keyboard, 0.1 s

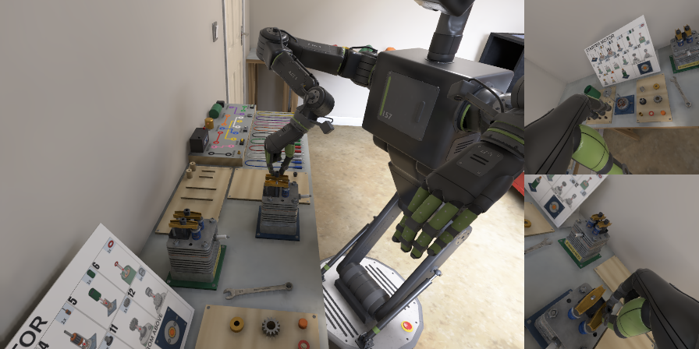R 54 476 717, -2 100 -1, -97 -2 -25, 1, tips 14 36 124, 16 59 126, 6 45 62, -10 42 56, -22 42 51. L 259 312 329, 0 100 0, 90 0 43, 96, tips 15 12 123, 21 -106 124, 4 -106 125, -13 -107 122, -28 -104 102. Base. Camera 652, 1 56 83, 100 -2 0

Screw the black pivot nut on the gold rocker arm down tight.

R> r1 e10 x1
